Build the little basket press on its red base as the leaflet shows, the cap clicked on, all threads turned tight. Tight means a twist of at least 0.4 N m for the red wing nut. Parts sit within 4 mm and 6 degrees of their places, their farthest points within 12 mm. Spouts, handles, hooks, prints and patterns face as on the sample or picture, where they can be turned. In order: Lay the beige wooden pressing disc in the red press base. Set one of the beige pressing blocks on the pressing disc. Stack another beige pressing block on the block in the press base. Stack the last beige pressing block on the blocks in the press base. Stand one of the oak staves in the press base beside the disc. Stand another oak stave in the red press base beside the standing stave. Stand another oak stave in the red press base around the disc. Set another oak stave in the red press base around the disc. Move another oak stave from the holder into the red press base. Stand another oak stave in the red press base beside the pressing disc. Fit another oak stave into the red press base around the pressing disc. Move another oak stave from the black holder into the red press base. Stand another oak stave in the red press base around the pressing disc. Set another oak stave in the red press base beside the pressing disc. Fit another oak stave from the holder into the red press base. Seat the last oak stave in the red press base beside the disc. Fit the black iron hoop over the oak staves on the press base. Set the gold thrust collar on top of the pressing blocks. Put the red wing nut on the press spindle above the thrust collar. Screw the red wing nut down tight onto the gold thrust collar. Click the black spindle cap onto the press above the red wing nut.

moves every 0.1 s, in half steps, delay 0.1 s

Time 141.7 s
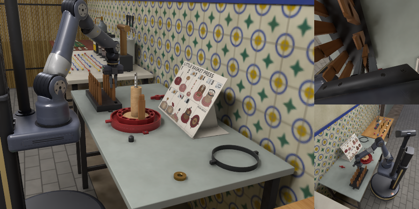C519 R444616661500600499592500540013e410507602

R500484497
R499470499
R499466499
R502468496500504500500
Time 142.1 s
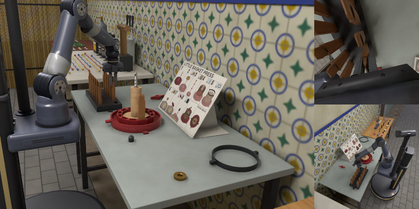C519 R444612661500600499592500540013e408506600

R512474483500514500500
R525480468500524500500
R541482444500528500500
R553480425500530500500
